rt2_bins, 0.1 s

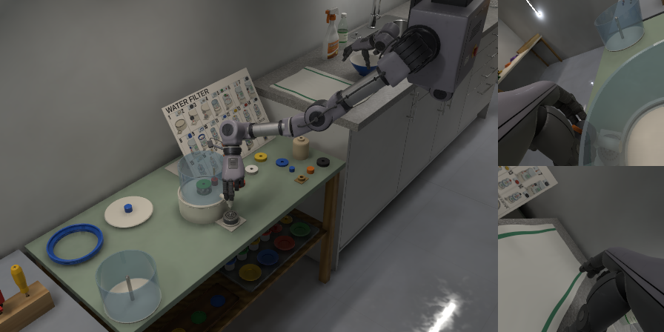R 443 -350 315, 20 -25 -95, 98 7 18, 96, tips 15 -12 123, 26 105 124, 5 106 125, -16 106 122, -40 102 103. L 503 558 141, 1 0 -100, 56 -83 1, 38, tips 15 -20 124, 23 -74 125, 5 -74 125, -11 -40 62, -27 -38 56. Base. Camera -386 1679 1245, 48 -67 -57, -82 -56 -3

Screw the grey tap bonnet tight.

0 128 128 128 128 128 128 0 128 128 128 128 128 128 128 128 128 128 128 128 128 128 128 128 128 128 128 128 128 153 128 128 128 128 128 128 128 128 128 128 128 128 128 128 129 128 128 128
